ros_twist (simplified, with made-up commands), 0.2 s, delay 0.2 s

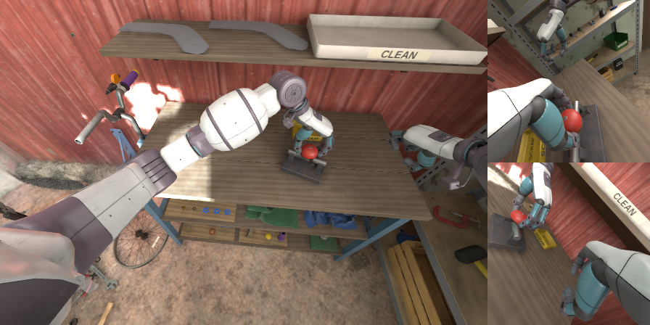R 720 -333 952, 34 -6 -94, 76 60 24, 18, tips 24 32 133, 25 85 135, 9 54 93. L 702 -64 908, 0 0 -100, -25 97 0, 51, tips 21 -22 153, 34 -93 155, 9 -93 154. Base. Camera 186 22 1438, 59 18 -79, 29 -96 0

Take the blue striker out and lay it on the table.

right_twist: {linear: {x: 0.000, y: 0.000, z: 0.000}, angular: {x: 0.00, y: 0.00, z: 0.00}}
right_gripper: {position: 0.018}
right_thumb: {thumb_x: 0.000, thumb_y: 0.000, thumb_z: 0.000}
right_index: {index_x: 0.000, index_y: 0.000, index_z: 0.000}
right_middle: {middle_x: 0.000, middle_y: 0.000, middle_z: 0.000}
left_twist: {linear: {x: 0.001, y: -0.001, z: 0.016}, angular: {x: 0.00, y: 0.00, z: 0.74}}
left_gripper: {position: 0.036}
left_thumb: {thumb_x: 0.000, thumb_y: 0.000, thumb_z: 0.000}
left_index: {index_x: 0.000, index_y: 0.000, index_z: 0.000}
left_middle: {middle_x: 0.000, middle_y: 0.000, middle_z: 0.000}
cmd_vel: {linear: {x: 0.000, y: 0.000}, angular: {z: 0.00}}
